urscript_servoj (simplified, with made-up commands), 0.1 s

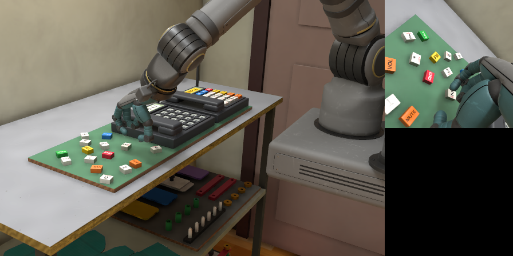R joints -67 30 -8 98 -44 48 99, 376 368 763, 0 0 -100, 99 -17 0, 21, tips 13 16 91, 14 62 92, 5 37 62. Torso joints 384. Base. Camera -121 992 1094, 47 -80 -36, -85 -52 4
servoj([-1.1676, 0.5291, -0.1350, 1.7024, -0.7607, 0.8299, 1.7363])
rq_move(189)
set_thumb([0.013, 0.016, 0.091])
set_index([0.014, 0.062, 0.092])
set_middle([0.005, 0.037, 0.062])
set_torso([0.384])
set_base([0.000, 0.000, 0.0000])

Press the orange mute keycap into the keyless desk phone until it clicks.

servoj([-1.2106, 0.5820, -0.1293, 1.6375, -0.7309, 0.9150, 1.8148])
rq_move(190)
set_thumb([0.014, 0.016, 0.091])
set_index([0.014, 0.063, 0.091])
set_middle([0.005, 0.036, 0.062])
set_base([0.000, 0.000, 0.0002])
